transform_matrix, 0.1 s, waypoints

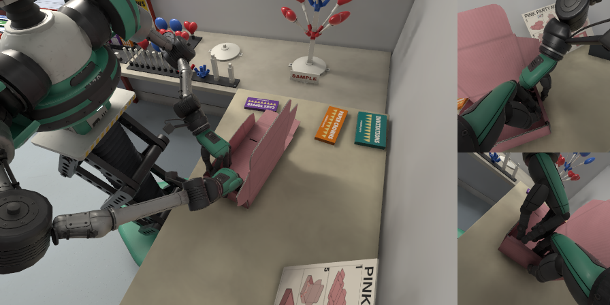R 438 -27 44, 1 6 -100, 17 98 7, 7, tips 13 37 124, 21 58 125, 4 58 125, -12 58 121, -27 57 109. L 395 -1 81, 5 -38 -92, -98 16 -12, 0, tips 14 -35 125, 21 -44 124, 4 -48 124, -12 -51 122, -27 -53 110. Base. Camera 670 -374 773, -30 53 -79, 92 37 -11
right matrix: -0.986 0.166 0.014 0.438 0.167 0.984 0.065 -0.027 -0.003 0.066 -0.998 0.044; gripper: 0.007; thumb: 0.013 0.037 0.124; index: 0.021 0.058 0.125; middle: 0.004 0.058 0.125; ring: -0.012 0.058 0.121; little: -0.027 0.057 0.109
left matrix: -0.192 -0.980 0.047 0.395 -0.910 0.160 -0.382 -0.001 0.367 -0.116 -0.923 0.081; gripper: 0.000; thumb: 0.014 -0.035 0.125; index: 0.021 -0.044 0.124; middle: 0.004 -0.048 0.124; ring: -0.012 -0.051 0.122; little: -0.027 -0.053 0.110
base: 0.000 0.000 0.000

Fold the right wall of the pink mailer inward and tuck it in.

right matrix: -0.987 0.163 0.017 0.439 0.163 0.984 0.071 -0.024 -0.005 0.073 -0.997 0.044; gripper: 0.000; thumb: 0.013 0.042 0.122; index: 0.021 0.057 0.124; middle: 0.004 0.057 0.124; ring: -0.012 0.057 0.120
left matrix: -0.182 -0.983 0.027 0.392 -0.920 0.161 -0.357 -0.002 0.346 -0.090 -0.934 0.062; gripper: 0.001; thumb: 0.015 -0.038 0.125; index: 0.021 -0.046 0.124; middle: 0.004 -0.050 0.125
base: 0.000 0.000 0.001
